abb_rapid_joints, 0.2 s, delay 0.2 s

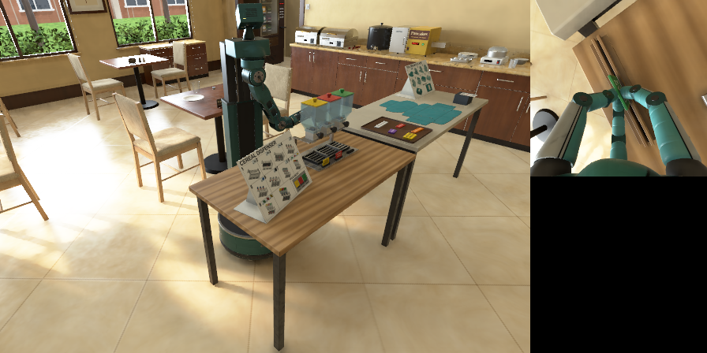R joints -95 21 84 39 -51 122, -32 563 784, -12 45 -88, 71 -58 -40, 0, tips 0 -6 151, 10 6 152, -6 3 152. Torso joints 598. Base. Camera 1669 -689 1613, -78 37 -51, 43 90 -2
MoveAbsJ [-94.7,21.2,83.6,39.0,-50.8,121.8], vmax, fine, tool0;
g_MoveTo 0.0;
Set_thumb [0.0,-6.4,150.9];
Set_index [9.9,5.7,152.3];
Set_middle [-5.5,3.2,151.6];
Set_torso [597.8];
Set_base [0.0,0.0,0.0];

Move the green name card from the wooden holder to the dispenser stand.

MoveAbsJ [-94.6,21.5,89.1,36.4,-55.4,126.2], vmax, fine, tool0;
g_MoveTo 23.9;
Set_thumb [0.0,14.2,137.6];
Set_index [-19.3,-11.8,128.7];
Set_middle [20.8,-12.4,128.4];
